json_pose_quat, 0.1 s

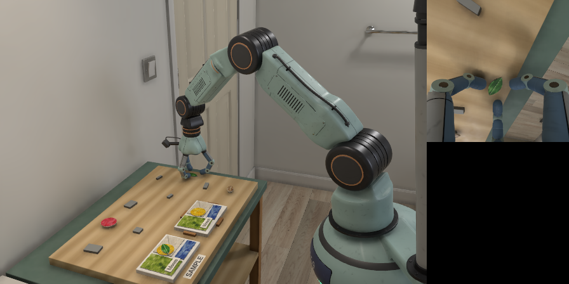R 340 -435 27, 0 -1 -100, -65 -76 0, 43, tips 0 -30 132, 25 15 132, -26 14 132. Base. Camera 389 850 683, -9 -92 -39, -99 11 -3
{"arm": {"position": [0.340, -0.435, 0.027], "rotation": [0.003, 0.939, -0.345, 0.002], "gripper": 0.043, "thumb": [0.000, -0.030, 0.132], "index": [0.025, 0.015, 0.132], "middle": [-0.026, 0.014, 0.132]}, "base": [0.000, 0.000, 0.000]}

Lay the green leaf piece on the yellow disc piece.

{"arm": {"position": [0.340, -0.435, 0.022], "thumb": [0.000, -0.029, 0.132], "index": [0.026, 0.015, 0.132], "middle": [-0.025, 0.015, 0.133]}}
